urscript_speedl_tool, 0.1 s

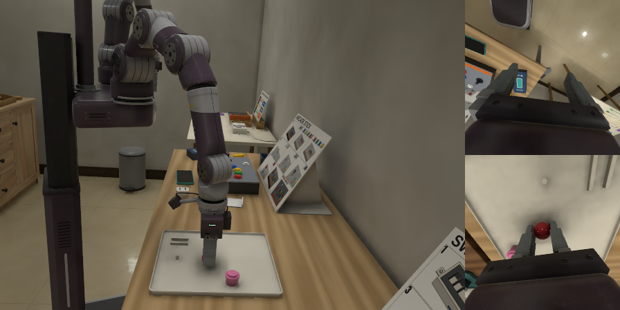R -21 494 798, 0 100 0, -8 0 100, 32. L -354 210 1696, 0 100 0, -41 0 91, 94. Base. Camera 1380, 2 28 96, 100 -7 0

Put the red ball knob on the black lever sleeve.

speedl(in_tool([-0.001, -0.001, -0.069, 0.00, 0.00, 0.00]), a=5) # right
rq_move(194) # right
speedl(in_tool([0.000, 0.000, 0.000, 0.00, 0.00, 0.00]), a=5) # left
rq_move(0) # left
set_base([0.000, 0.000, 0.00])
